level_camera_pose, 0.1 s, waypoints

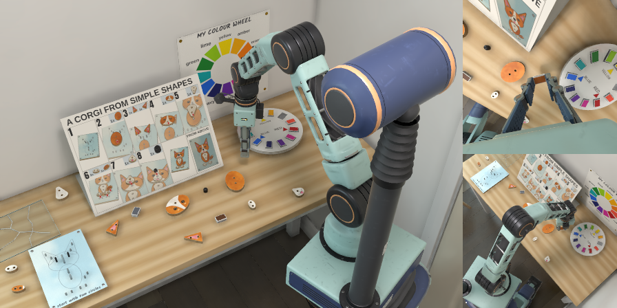R 15 1236 1292, -1 100 -1, 11 1 99, 29. Base. Camera 1314, -2 70 71, 100 2 0
R504809573499600499511501599029 B500500500

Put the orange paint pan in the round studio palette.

R508809580499600500517500598024 B500499500
